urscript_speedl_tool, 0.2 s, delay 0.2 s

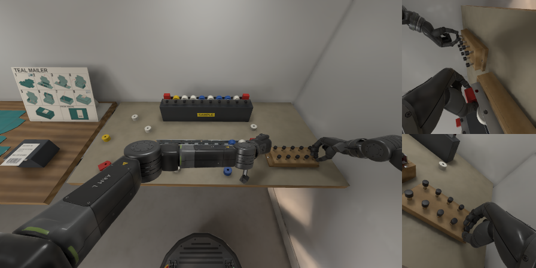R 504 524 353, -5 100 0, 1 0 100, 13, tips 15 31 124, 24 60 126, 6 59 126, -10 40 66, -22 39 60. L 242 505 415, 1 55 84, -100 0 2, 20, tips 15 -21 124, 15 -68 125, 7 -45 63, -10 -42 56, -22 -42 51. Base. Head 0 45. Camera 586, 0 73 68, 100 0 0

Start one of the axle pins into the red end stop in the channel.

speedl(in_tool([0.000, 0.000, 0.000, 0.00, 0.00, 0.00]), a=5) # right
rq_move(255) # right
set_thumb([0.000, 0.014, -0.010]) # right
set_index([0.000, 0.000, 0.000]) # right
set_middle([0.000, -0.015, -0.009]) # right
set_ring([0.000, 0.000, 0.000]) # right
set_little([0.000, 0.000, 0.000]) # right
speedl(in_tool([-0.060, 0.040, -0.054, 0.00, 0.18, -0.15]), a=5) # left
rq_move(160) # left
set_thumb([0.000, 0.015, 0.000]) # left
set_index([0.000, -0.027, 0.000]) # left
set_middle([0.000, 0.000, 0.015]) # left
set_ring([0.000, 0.002, 0.022]) # left
set_little([0.005, 0.006, 0.021]) # left
set_base([0.000, 0.000, 0.00])
set_head([0.00, 0.00])
